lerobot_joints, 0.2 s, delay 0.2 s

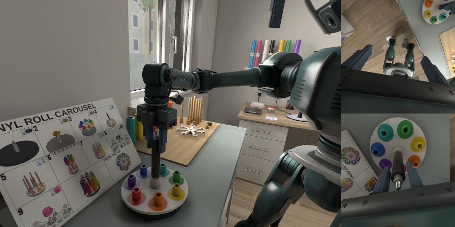R joints 81 19 -72 64 -104 100 6, 579 -125 179, 0 0 -100, -60 80 0, 36. L joints 153 21 -121 80 -34 100 -133, 401 115 503, 0 0 -100, 0 -100 0, 110. Torso joints 427. Base. Camera 699 343 426, -31 -91 -29, -95 32 4
{"right_j1.pos": 81.3, "right_j2.pos": 18.7, "right_j3.pos": -72.4, "right_j4.pos": 63.6, "right_j5.pos": -104.1, "right_j6.pos": 99.5, "right_j7.pos": 5.9, "right_grip.pos": 33, "left_j1.pos": 152.8, "left_j2.pos": 20.6, "left_j3.pos": -121.3, "left_j4.pos": 79.8, "left_j5.pos": -34.2, "left_j6.pos": 100.2, "left_j7.pos": -132.5, "left_grip.pos": 100, "t1.pos": 427.5, "forward.pos": 0.0, "left.pos": 0.0, "turn_left.pos": 0.0}

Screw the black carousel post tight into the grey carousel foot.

{"right_j1.pos": 82.8, "right_j2.pos": 19.2, "right_j3.pos": -75.3, "right_j4.pos": 63.5, "right_j5.pos": -101.3, "right_j6.pos": 98.0, "right_j7.pos": -42.9, "right_grip.pos": 33, "left_j1.pos": 152.8, "left_j2.pos": 20.6, "left_j3.pos": -121.3, "left_j4.pos": 79.8, "left_j5.pos": -34.2, "left_j6.pos": 100.2, "left_j7.pos": -132.5, "left_grip.pos": 100, "t1.pos": 427.5, "forward.pos": -0.1, "left.pos": 0.1, "turn_left.pos": 0.0}
